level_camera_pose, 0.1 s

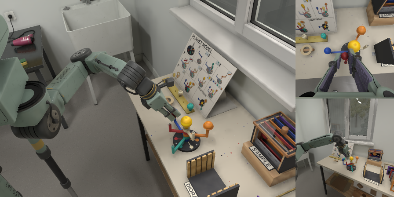R 18 648 637, 48 87 15, 28 0 -96, 20. Base. Camera 801, -8 66 74, 99 11 0
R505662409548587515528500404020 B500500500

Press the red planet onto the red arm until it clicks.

R502662408548587515528500404011
